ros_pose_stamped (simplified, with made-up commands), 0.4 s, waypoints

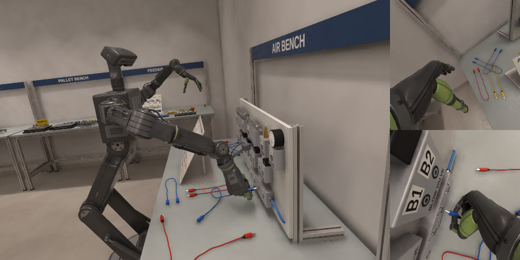R 586 -399 64, 52 50 -69, 0 -81 -59, 2, tips 16 33 107, 18 56 109, 7 45 63, -10 43 56, -22 42 51. L 405 448 412, -1 -1 -100, -100 1 1, 96, tips 15 12 123, 21 -106 124, 4 -106 125, -13 -107 122, -28 -104 102. Base. Camera 398 -1228 554, 0 97 -25, 99 -2 -11
right_pose: {position: {x: 0.5862, y: -0.3992, z: 0.0638}, orientation: {x: -0.916, y: 0.085, z: -0.255, w: 0.299}}
right_gripper: {position: 0.0020}
right_thumb: {thumb_x: 0.0161, thumb_y: 0.0334, thumb_z: 0.1070}
right_index: {index_x: 0.0184, index_y: 0.0560, index_z: 0.1091}
right_middle: {middle_x: 0.0066, middle_y: 0.0447, middle_z: 0.0627}
right_ring: {ring_x: -0.0100, ring_y: 0.0428, ring_z: 0.0557}
right_little: {little_x: -0.0219, little_y: 0.0418, little_z: 0.0508}
left_pose: {position: {x: 0.4046, y: 0.4480, z: 0.4120}, orientation: {x: 0.705, y: -0.709, z: -0.001, w: 0.004}}
left_gripper: {position: 0.0960}
left_thumb: {thumb_x: 0.0150, thumb_y: 0.0120, thumb_z: 0.1231}
left_index: {index_x: 0.0211, index_y: -0.1056, index_z: 0.1242}
left_middle: {middle_x: 0.0040, middle_y: -0.1062, middle_z: 0.1253}
left_ring: {ring_x: -0.0125, ring_y: -0.1069, ring_z: 0.1215}
left_little: {little_x: -0.0281, little_y: -0.1044, little_z: 0.1022}
base: {forward: 0.0000, left: 0.0000, turn_left: 0.000}

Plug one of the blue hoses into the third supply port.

right_pose: {position: {x: 0.5881, y: -0.3976, z: 0.0638}, orientation: {x: -0.916, y: 0.085, z: -0.255, w: 0.299}}
right_gripper: {position: 0.0000}
right_thumb: {thumb_x: 0.0173, thumb_y: 0.0406, thumb_z: 0.1038}
right_index: {index_x: 0.0199, index_y: 0.0463, index_z: 0.1028}
right_middle: {middle_x: 0.0066, middle_y: 0.0448, middle_z: 0.0627}
right_ring: {ring_x: -0.0103, ring_y: 0.0426, ring_z: 0.0557}
right_little: {little_x: -0.0215, little_y: 0.0418, little_z: 0.0508}
left_pose: {position: {x: 0.4044, y: 0.4479, z: 0.4121}, orientation: {x: 0.705, y: -0.709, z: -0.001, w: 0.005}}
